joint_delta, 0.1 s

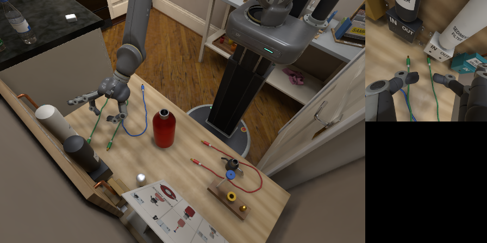R joints 69 72 41 105 13 -19 -3, 657 -290 123, 68 -3 -73, 32 -88 33, 30, tips 0 -28 158, 30 121 160, 0 25 160, -30 121 160. Torso joints 948. Camera 816 195 792, -46 -29 -84, -63 77 8

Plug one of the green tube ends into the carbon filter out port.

R527571533485484497519499t500501500i500504496m500500500r500504496
